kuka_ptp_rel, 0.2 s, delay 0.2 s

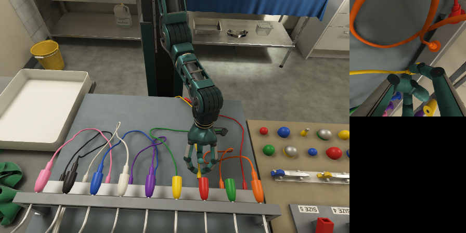R joints -21 26 65 -1 -87 23, 599 155 915, 68 -2 -73, 73 -3 68, 21, tips 0 29 106, 11 6 149, -12 7 150. Torso joints 824. Base. Camera 860 67 1526, -61 0 -79, -3 100 3

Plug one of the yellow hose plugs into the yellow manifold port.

PTP_REL {A1 0.06, A2 0.45, A3 -1.16, A4 0.02, A5 0.69, A6 -0.06}
GRIP(17.1)
